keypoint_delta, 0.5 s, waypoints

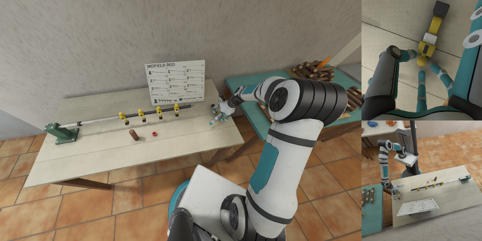R 275 714 512, -27 96 12, 87 29 -40, 42, tips 0 -29 147, 113 -37 129, 17 23 147, -17 24 146, -111 -36 131. Base. Camera 1563, 0 84 55, 100 0 0

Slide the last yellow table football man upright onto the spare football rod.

R500507500507502497492497504t500506500i500500500m497496500r502496500l498499498 B500500500
